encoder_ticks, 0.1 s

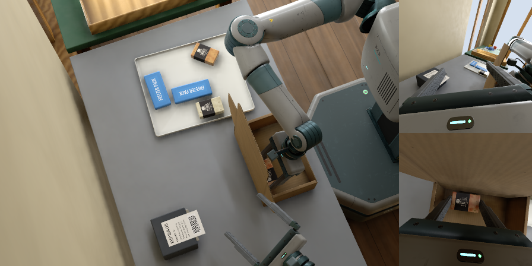R joints 100 0 -93 105 -103 90 105, 544 124 54, 37 -1 -93, -1 -100 1, 84. L joints 52 57 -29 96 -54 55 -27, 676 263 229, 39 -91 -14, -84 -41 36, 128. Torso joints 517. Base. Camera 856 575 1850, -8 -34 -94, -94 35 -4
3185,2052,985,3243,880,3074,3248,84,2640,2696,1713,3143,1439,2675,1746,128,517,0,0,2048

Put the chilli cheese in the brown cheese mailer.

3162,2050,965,3247,853,3062,3257,72,2640,2696,1714,3143,1439,2675,1746,128,517,0,0,2048
